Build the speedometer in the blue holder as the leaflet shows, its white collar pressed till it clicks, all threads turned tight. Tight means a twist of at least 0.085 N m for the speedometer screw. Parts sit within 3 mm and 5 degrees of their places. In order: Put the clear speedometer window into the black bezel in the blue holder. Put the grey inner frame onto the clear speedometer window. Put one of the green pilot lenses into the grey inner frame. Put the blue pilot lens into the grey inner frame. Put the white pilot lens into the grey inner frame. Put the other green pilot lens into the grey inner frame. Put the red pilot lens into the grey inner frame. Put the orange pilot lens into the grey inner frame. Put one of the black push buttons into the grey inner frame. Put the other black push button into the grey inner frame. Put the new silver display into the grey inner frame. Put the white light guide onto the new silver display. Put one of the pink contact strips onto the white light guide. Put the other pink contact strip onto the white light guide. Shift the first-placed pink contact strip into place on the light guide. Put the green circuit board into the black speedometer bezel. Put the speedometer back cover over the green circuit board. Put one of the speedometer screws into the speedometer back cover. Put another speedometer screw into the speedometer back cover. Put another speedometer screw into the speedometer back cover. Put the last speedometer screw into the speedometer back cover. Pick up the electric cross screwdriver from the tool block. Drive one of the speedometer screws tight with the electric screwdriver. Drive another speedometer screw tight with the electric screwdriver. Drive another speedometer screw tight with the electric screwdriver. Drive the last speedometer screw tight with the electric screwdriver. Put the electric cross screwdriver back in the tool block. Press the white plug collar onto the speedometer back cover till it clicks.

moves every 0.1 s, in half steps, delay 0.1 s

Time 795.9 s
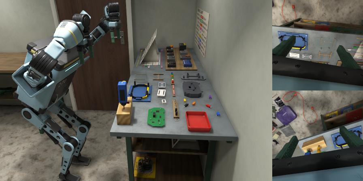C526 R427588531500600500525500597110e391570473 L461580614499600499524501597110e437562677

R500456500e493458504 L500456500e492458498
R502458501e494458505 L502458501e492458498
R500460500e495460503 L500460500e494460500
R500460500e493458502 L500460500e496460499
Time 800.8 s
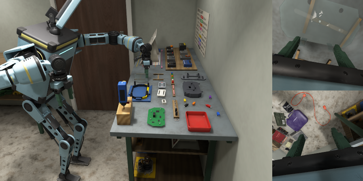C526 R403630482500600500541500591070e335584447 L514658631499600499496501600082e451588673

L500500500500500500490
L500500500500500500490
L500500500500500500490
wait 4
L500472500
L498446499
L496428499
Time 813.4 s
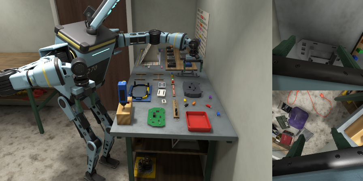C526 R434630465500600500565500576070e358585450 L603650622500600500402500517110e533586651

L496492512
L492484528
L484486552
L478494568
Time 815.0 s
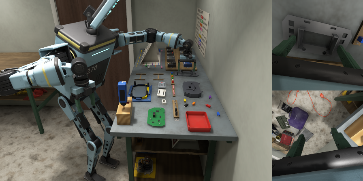C526 R434630465500600500565500576070e358584450 L597658643500600499402500518110e527587671

hold
hold
L500498500500500500460
L500500500500500500460
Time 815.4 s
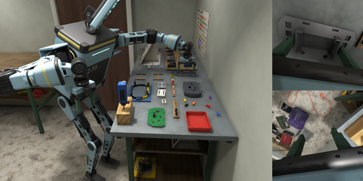C526 R434630465500600500565500576070e358584450 L597661643500600499402500518110e527588671

L500500500500500500460
L498500500500500500490
L500500500500500500490
L500500500500500500490
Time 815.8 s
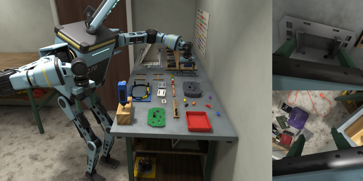C526 R434630465500600500565500576070e358584450 L597661643500600499402500518099e527588671

L500500500
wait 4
L500476500
L500448500
L500424500500498500500
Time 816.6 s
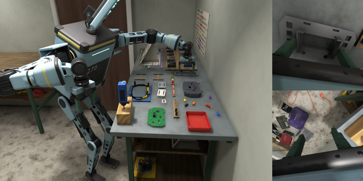C526 R434630465500600500565500576070e358585450 L597659643500600499402500518099e527587671

L494416496500496500500
L474430480500486500500
L450454462502474500500
L432474446502466500500e484484530
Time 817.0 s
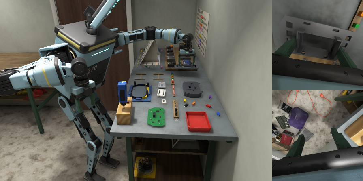C526 R434630465500600500565500576070e358584450 L593642640500600499401500511099e524581676

L422486436500462500500e484486526
L418496434500462500500e488492520
L418498432500462500500e492492512
L416502433500460502500
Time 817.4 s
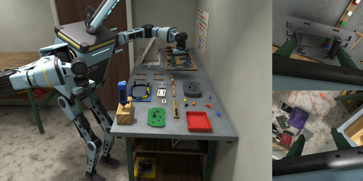C526 R434630464500600500565500576070e358585450 L578639628501600500401501486099e521579680

L416500431500460502500
L416502431500462502500
L418500432498462502500
L418500432498462502500e514488476
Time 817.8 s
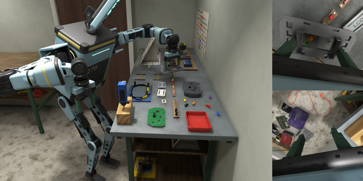C526 R434630465500600500565500576070e358585450 L560639614501600501409501458099e522578680

L416500431500462502500e516484468
L416500433500460500500e518486460
L418500434500460500500e520488454
L418500432500462502500e520486446
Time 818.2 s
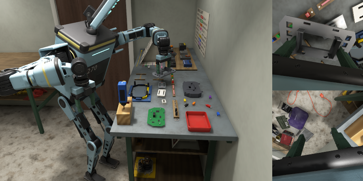C526 R434630465500600500565500576070e358584450 L542639599500600501425500434099e525575673

L416500431500462502500e522486438
L418500434500460502500e518482432
L418500434498460502500
L416500433498460500500
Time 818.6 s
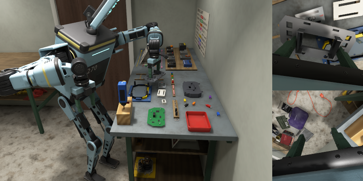C526 R434630465500600500565500576070e358585450 L524639584499600501447500415099e529572660

L418504434500462500500
L420510434500462502500
L426518438498464502500e503494412
L448526458498472502500
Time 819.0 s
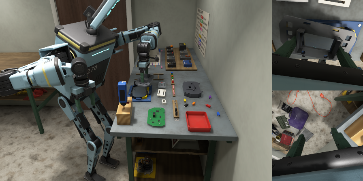C526 R434630465500600500565500576070e358585450 L507640570499600501474500404099e532570641

L472530478500482502500
L490520492
L498506498
hold
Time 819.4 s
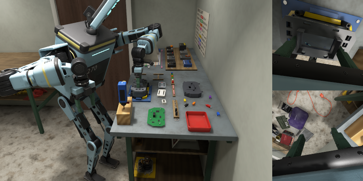C526 R434630465500600500565500576070e358585450 L499646564498600500488500401099e532571631

hold
L498500498500500498500
L496502496500498496500
L496504496
L498506498
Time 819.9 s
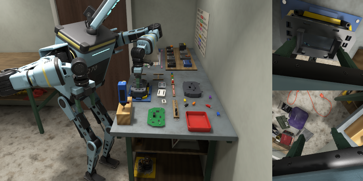C526 R434630465500600500565500576070e358585450 L498646563499600500489500401099e532571630

L500508500
L502510500
L500510500
L500510500
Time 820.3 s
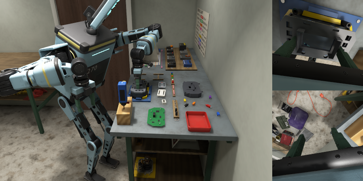C526 R434630465500600500565500576070e358585450 L498648563499600500489500401099e532572629

L500510500
L500510500
L500510500
L500508500
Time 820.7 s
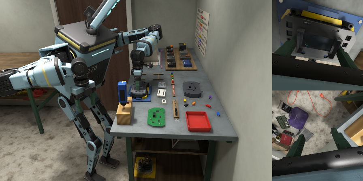C526 R434630465500600500565500576070e358585450 L498650563499600500489500401099e532573629

L500508500
L500510500
L500510500
L500510500
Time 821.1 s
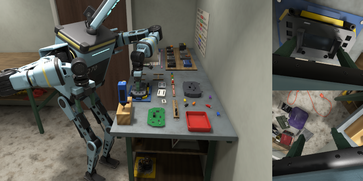C526 R434630465500600500565500576070e358585450 L498652563499600500489500401099e532574629

L500510500
L500510500
L500510500
L500510500
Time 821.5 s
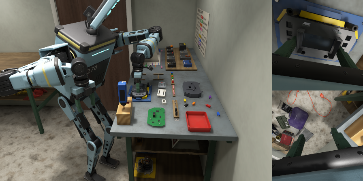C526 R434630465500600500565500576070e358585450 L498654563499600500489500401099e533576628

L500508500
L500508500
L500508500
hold
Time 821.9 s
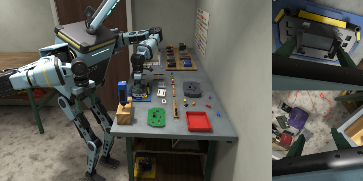C526 R434630465500600500565500576070e358585450 L498657563499600500489500401099e533577628

hold
L500500500500500500500
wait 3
L500500500500500500510
L500500500500500500509
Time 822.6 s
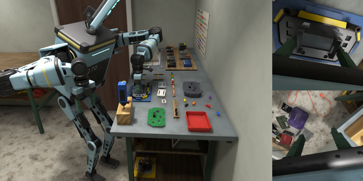C526 R434630465500600500565500576070e358585450 L498657563500600500489500401099e533577628

hold
hold
L500490500
L500470500
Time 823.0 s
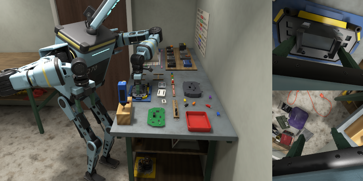C526 R434630465500600500565500576070e358585450 L498657563500600500489500401108e533577628

L502452504500508500500
L510450512502524500500
L522456524502540500460
L538470540502556502460
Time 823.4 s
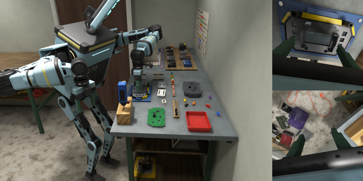C526 R434630464500600500565500576070e358585450 L499648564500600500481500402108e532573631

L548482550500566502460
L552492554500568500460e496500576
L554496554500570498460e492502574
L552498552502570500468e492506570
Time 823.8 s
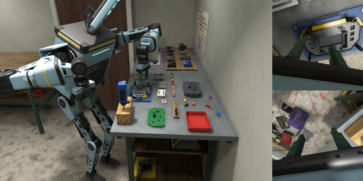C526 R434630465500600500565500576070e358585450 L509644574500600500440500420056e532572646

L552500554502570500500e486510568
L552500554500570500500
L554500554500570500500
L552502554502570500500
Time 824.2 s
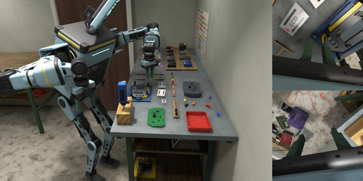C526 R434630464500600500565500576070e358585450 L520643586500600500408500461024e529574661

L552500552502570500500
L552500552500570500500
L552500554500570500500e478506548
L552500554500570498500e478502540
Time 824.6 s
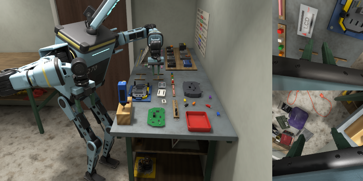C526 R434630464500600500565500576070e358585450 L532643597500600500401500513024e525578673

L552498552500570498500
L552498552502570500500
L552500554502572500500
L552502554502572500500
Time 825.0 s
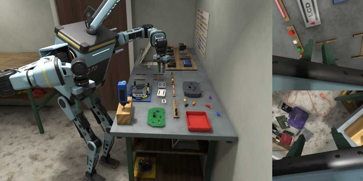C526 R434630465500600500565500576070e358585450 L543643609500600500420500560024e520579682

L552502554500570500500
L554502554500570500500
L552506552502570500500
L548514550502568500500e492500512
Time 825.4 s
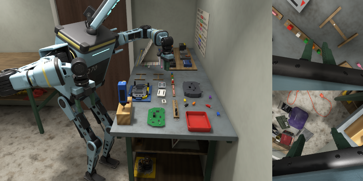C526 R434630465500600500565500576070e358585450 L554644621500600499461501592024e516582688

L542520544500560500500
L528522528500546500500
L514522514502530500500
L506512504502514498500
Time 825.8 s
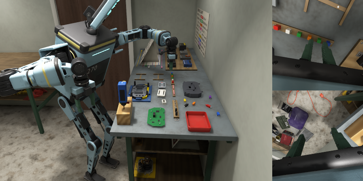C526 R434630465500600500565500576070e358585450 L563648630499600500504500600024e515583690

L502504500500504498500
hold
hold
L508510504500500502500
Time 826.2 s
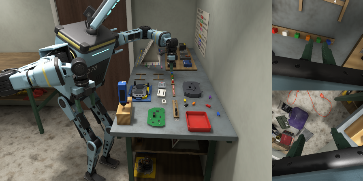C526 R434630465500600500565500576070e358585450 L564649630500600500511500599024e515583689

L514522508
L512534506500502502500
L506540504
L504538502
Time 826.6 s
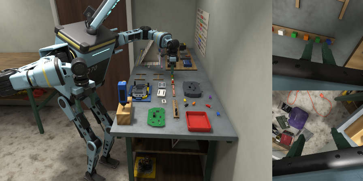C526 R434630465500600500565500576070e358585450 L566653632499600500511500599024e516584688

L500530500
L500516500
hold
hold
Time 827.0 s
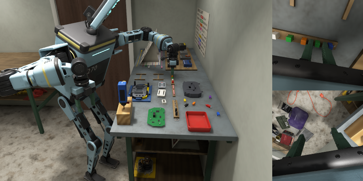C526 R434630465500600500565500576070e358585450 L566660632499600500512500599024e517586687

L500500500500500500476
hold
hold
hold
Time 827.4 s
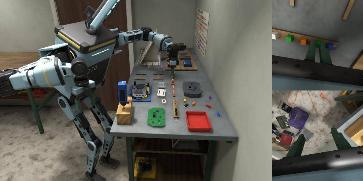C526 R434630464500600500565500576070e358585450 L566660632499600500512500599011e517586687

hold
hold
L500476500
L500450500
L500430500
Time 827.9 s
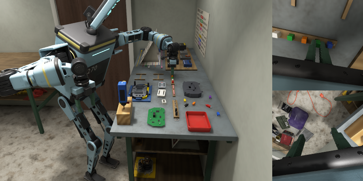C526 R434630464500600500565500576070e358585450 L566656632499600500512500599011e517585688

L494424496
L474438480e496478506
L452458460
L436476442500500500500
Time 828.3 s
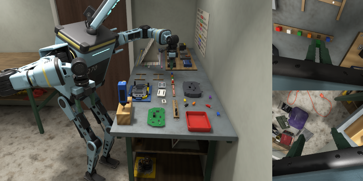C526 R434630465500600500565500576070e358585450 L561642627499600500512500599011e516581689

L426488434
L422496432
L422498432
L424500432500500500500e524484466
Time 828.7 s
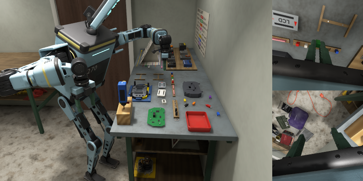C526 R434630465500600500565500576070e358585450 L544640613499600500511500599011e518580685

L424502432e524482458
L422500432e526484450
L422502432e530486444
L424502432e530484434
